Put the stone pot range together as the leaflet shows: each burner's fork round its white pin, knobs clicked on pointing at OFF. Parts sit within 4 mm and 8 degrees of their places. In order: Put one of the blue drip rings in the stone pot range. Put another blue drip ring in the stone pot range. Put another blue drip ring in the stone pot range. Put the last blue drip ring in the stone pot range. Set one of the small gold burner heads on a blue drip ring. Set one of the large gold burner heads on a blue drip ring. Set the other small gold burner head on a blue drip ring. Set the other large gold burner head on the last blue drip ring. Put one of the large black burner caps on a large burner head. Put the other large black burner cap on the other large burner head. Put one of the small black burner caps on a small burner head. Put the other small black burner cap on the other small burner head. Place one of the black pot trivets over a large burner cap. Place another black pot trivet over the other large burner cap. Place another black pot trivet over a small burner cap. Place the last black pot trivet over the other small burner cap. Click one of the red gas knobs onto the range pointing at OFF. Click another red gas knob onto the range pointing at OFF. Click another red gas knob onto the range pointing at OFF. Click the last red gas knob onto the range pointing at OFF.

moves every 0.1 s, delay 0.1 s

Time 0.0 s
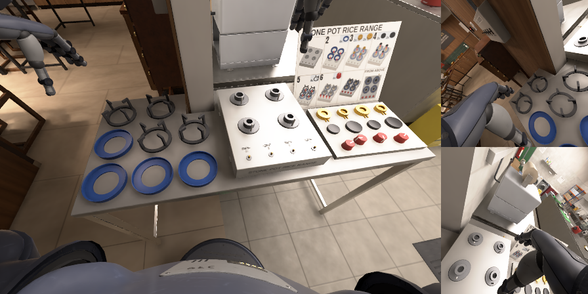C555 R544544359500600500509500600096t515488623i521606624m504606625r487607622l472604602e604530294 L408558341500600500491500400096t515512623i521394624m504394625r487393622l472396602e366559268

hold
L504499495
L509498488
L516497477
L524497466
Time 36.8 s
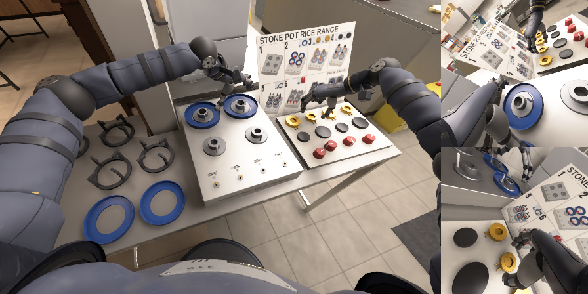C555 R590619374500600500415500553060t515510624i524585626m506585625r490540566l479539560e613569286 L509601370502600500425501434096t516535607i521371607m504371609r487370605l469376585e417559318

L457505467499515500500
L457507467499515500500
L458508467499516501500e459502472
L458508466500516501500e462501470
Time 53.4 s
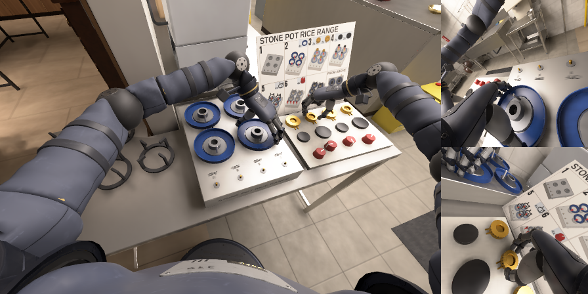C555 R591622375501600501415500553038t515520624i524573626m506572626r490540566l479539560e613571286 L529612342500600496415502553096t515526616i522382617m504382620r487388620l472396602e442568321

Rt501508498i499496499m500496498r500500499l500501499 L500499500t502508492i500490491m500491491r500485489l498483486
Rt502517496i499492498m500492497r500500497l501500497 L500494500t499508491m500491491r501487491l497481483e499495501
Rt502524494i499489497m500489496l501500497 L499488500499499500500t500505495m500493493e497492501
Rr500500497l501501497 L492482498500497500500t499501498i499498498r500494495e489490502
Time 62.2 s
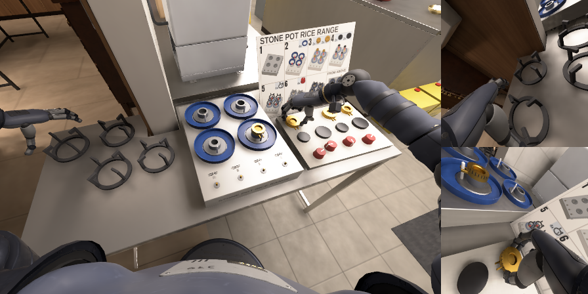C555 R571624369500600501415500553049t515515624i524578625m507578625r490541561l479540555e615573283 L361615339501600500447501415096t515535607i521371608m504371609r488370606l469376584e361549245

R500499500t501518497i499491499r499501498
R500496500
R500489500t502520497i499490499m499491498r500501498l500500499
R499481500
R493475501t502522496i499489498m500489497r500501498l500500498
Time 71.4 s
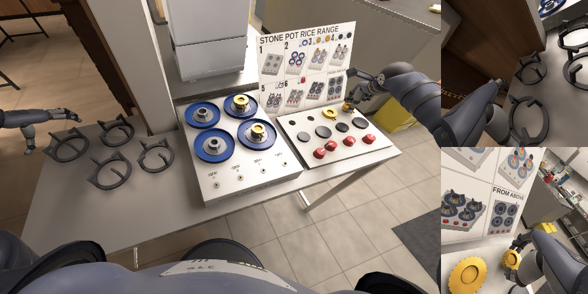C555 R632620386500600500545500589036t515520624i525571625m506571626r490541557l478541552e616564284 L361614339501600500447500415096t515535607i521371608m504371609r488370606l469376584e361549245

R470472488
R459476483
R452481480
R450484479e506494493
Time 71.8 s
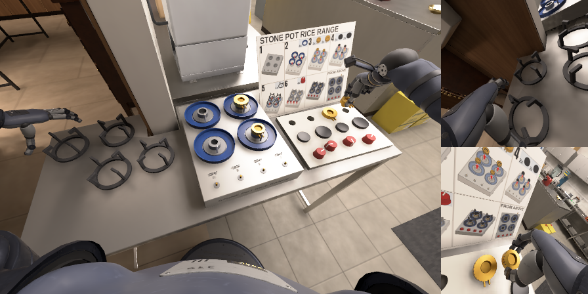C555 R620608381500600500545500589036t515520624i525571626m506571626r490542556l478542551e621561279 L361614339501600500447501415096t515535607i521371608m504371609r488370606l469376584e361549245

R449487479499499500500e503493497
R449489479e500494501
R448491479
R447491479500499501500
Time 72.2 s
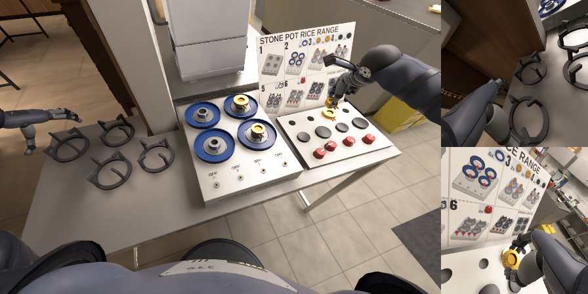C555 R598603372500600500545500589036t515520624i525571626m506571626r490542556l478542551e623558277 L361615339501600500447501415096t515535607i521371608m504371609r488370606l469376584e361549245

R447492479
R448492479
R447493479e486496518
R447493479
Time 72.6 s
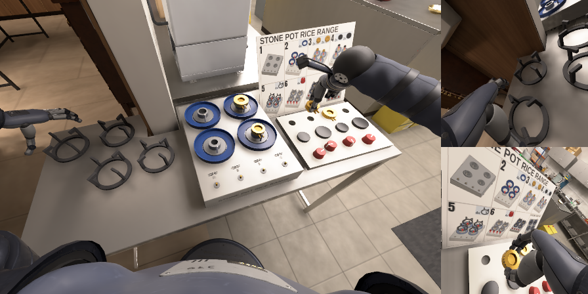C555 R576599363500600501544499590036t515520624i525571626m506571626r490542556l478542551e620559281 L361615339501600500447501415096t515535607i521371608m504371609r488370606l469376584e361549245

R448492479499499500500
R448492479
R448493480
R448493479e469498526
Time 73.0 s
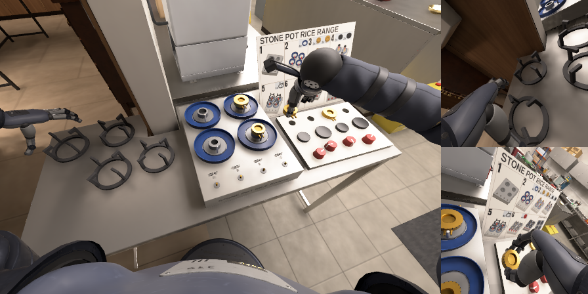C555 R553596354500600500543500590036t515520624i525571626m506571626r490542556l478542551e612558290 L361615339501600500447501415096t515535607i521371608m504371609r488370606l469376584e361549245

R448492479e466493526
R448493479e465481525
R448494479500499500500e462471523 Le500501500
R448495479e460464520
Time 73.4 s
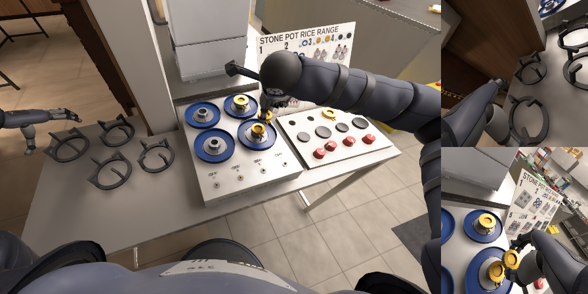C555 R530593345500600500543500590036t515520624i525571626m506571626r490542556l478542551e597554301 L361615339501600500447500415096t515535607i521371608m504371609r488370606l469376584e361549245

R448497479e455462517
R449500479e452467514
R452505480499499500500e452474510
R458510482e455481506
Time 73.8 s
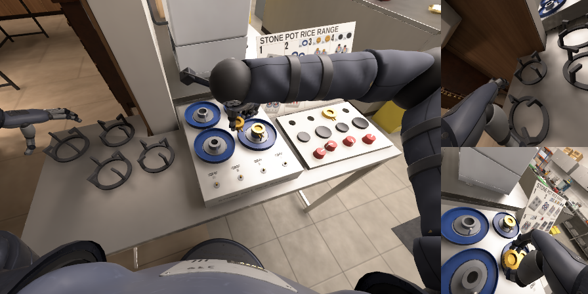C555 R508592336500600500543500590036t515520624i525571626m506571626r490542556l478542551e578539309 L361615339501600500447501415096t515535607i521371608m504371609r488370606l469376584e361549245

R471515488e467495504
R484515493
R495510497
hold
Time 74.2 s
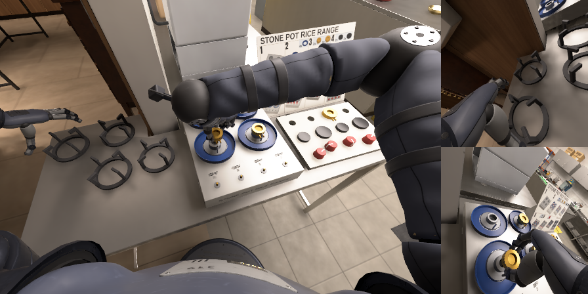C555 R495598330500600500542500591036t515520624i525570626m506571626r490542556l478542551e564536311 L361615339501600500447501415096t515535607i521371608m504371609r488370606l469376584e361549245

hold
hold
R499500500501500500500
R499501500503501500500
